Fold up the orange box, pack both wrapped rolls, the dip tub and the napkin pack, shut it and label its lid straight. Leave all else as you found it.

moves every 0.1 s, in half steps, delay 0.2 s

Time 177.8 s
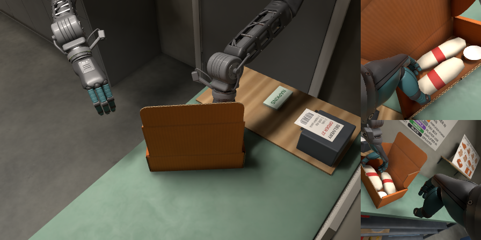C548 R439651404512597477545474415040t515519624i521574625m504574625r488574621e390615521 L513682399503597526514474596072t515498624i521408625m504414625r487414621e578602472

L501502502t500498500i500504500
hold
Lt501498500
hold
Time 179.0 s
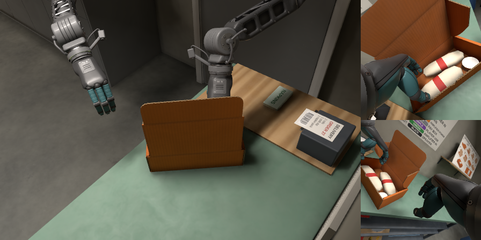C548 R439651404512597477545474415040t515519624i521574625m504574625r488574621e390615521 L512667404500600505509495599066t515494624i521413625m504412625r487412621e590601478

L552484583490472499500e556496549
L570492578494466500500e559492552
L584500566496464499500
L592504553499462498500
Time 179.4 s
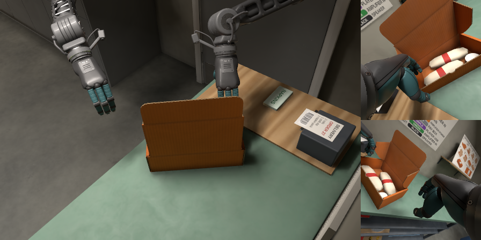C548 R439651404512597477545474415040t515519624i521574625m504574625r488574621e390615521 L523663419500600497489503599067t515494624i521413625m504412625r487412621e602600488

L596506548501462498500
L597506546500462500500
L597508546500462500500
L597508546501462498500e544460534
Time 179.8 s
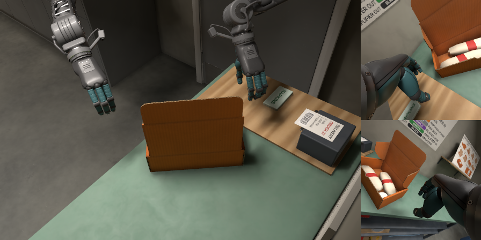C548 R439651404512597477545474415040t515519624i521574625m504574625r488574621e390615521 L543664430501600496462504592067t515494624i521413625m504412625r487412621e613595498

L589506544501466498500e539458529
L578506539502470501500e532462525
L561512531502476501500e522472517
L542518521501484498500
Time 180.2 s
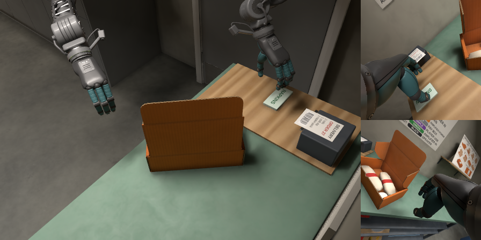C548 R439651404512597477545474415040t515519624i521574625m504574625r488574621e390615521 L563666440502600497439503579067t515494624i521413625m504412625r487412621e622587505

L522532511501490498500
L509550505
L504546501
L502522501
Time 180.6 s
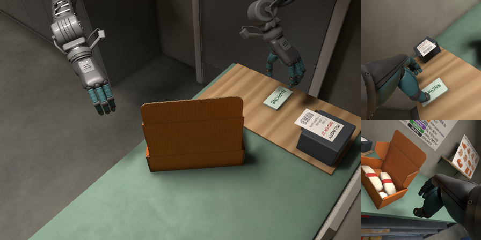C548 R439651404512597477545474415040t515519624i521574625m504574625r488574621e390615521 L569673443502600498432503574067t515494624i521413625m504412625r487412621e622587507

hold
hold
hold
hold
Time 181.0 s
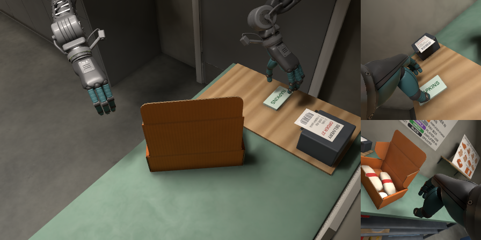C548 R439651404512597477545474415040t515519624i521574625m504574625r488574621e390615521 L569676443503600498433503574067t515494624i521413625m504412625r487412621e621588507

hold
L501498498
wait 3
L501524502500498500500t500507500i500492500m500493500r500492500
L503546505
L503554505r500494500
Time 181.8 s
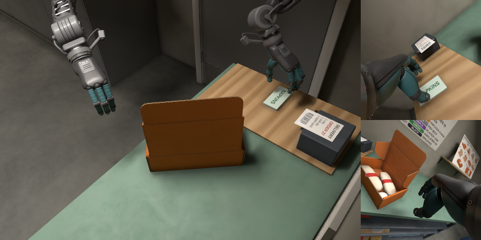C548 R439651404512597477545474415040t515519624i521574625m504574625r488574621e390615521 L569676443503600498432503574067t515494624i521412625m504412625r487412621e621589507

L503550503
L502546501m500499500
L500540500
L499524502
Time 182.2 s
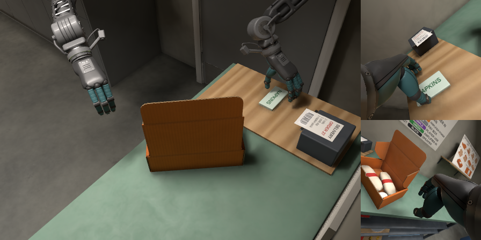C548 R439651404512597477545474415040t515519624i521574625m504574625r488574621e390615521 L570687444503600498432503573080t515501624i521405625m504406625r487405621e617595508

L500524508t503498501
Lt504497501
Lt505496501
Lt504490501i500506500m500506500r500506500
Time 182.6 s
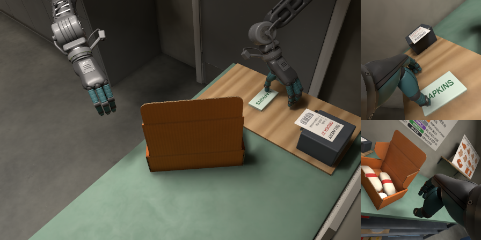C548 R439651404512597477545474415040t515519624i521574625m504574625r488574621e390615521 L570689442500600499432501573085t512504623i521405625m504405625r487404621e617595508

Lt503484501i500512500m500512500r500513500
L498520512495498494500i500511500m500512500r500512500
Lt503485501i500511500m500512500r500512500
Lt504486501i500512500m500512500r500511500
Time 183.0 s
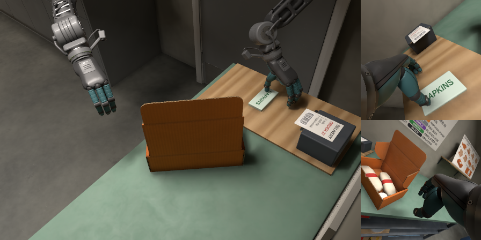C548 R439651404512597477545474415040t515519624i521574625m504574625r488574621e390615521 L569689443499600500432500573073t511502624i521414626m504414625r487414621e617595508

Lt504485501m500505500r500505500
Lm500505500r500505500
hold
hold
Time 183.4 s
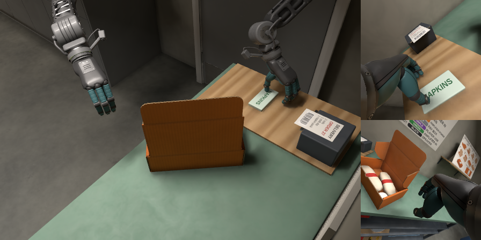C548 R439651404512597477545474415040t515519624i521574625m504574625r488574621e390615521 L569689443499600500432499573059t511500624i521426626m504425625r487424621e617595508

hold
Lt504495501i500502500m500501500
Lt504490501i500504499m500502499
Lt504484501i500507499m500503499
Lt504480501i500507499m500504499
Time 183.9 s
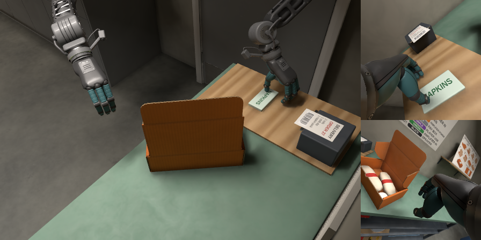C548 R439651404512597477545474415040t515519624i521574625m504574625r488574621e390615521 L569689443499600500432499573057t512500624i521428625m504428625r487427621e617595508

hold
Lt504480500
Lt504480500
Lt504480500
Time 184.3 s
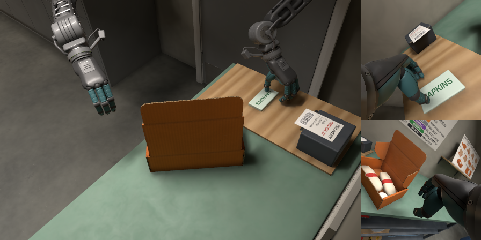C548 R439651404512597477545474415040t515519624i521574625m504574625r488574621e390615521 L569689443499600500432499573051t511499624i521436624m504432624r487427621e617595508

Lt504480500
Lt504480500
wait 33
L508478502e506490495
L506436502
